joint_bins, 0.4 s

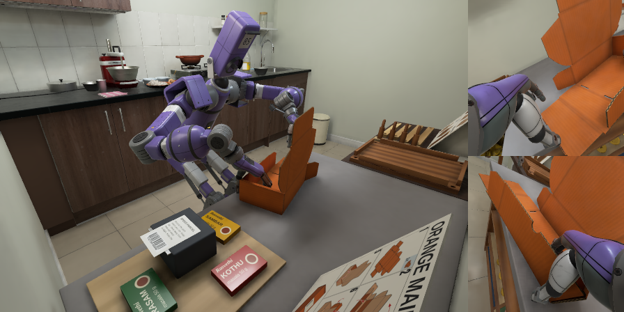R joints 63 68 -16 107 80 -70 -12, 523 -328 778, 0 -2 -100, 83 56 -1, 73, tips 15 3 125, 21 90 126, 4 91 125, -12 91 122. L joints 119 38 -81 121 45 -71 77, 546 2 834, 12 -24 -96, -96 22 -17, 49, tips 15 -3 124, 15 -91 125, 6 -44 75, -10 -40 66. Torso joints 235. Base. Camera 889 -926 1238, -54 73 -43, 81 59 0

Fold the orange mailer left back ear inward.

128 128 128 128 128 129 128 200 128 128 128 128 128 128 128 128 128 128 128 128 124 117 126 105 128 141 115 131 128 128 128 128 128 128 128 128 128 128 128 128 128 128 128 128
